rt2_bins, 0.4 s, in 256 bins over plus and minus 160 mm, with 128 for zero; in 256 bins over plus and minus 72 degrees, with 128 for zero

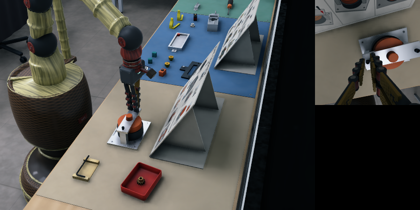R 614 -127 92, 0 0 -100, 1 -100 0, 14. Base. Camera 1268 -1044 933, -41 68 -60, 86 51 -2

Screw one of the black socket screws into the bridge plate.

0 127 127 130 129 127 204 229 128 128 128
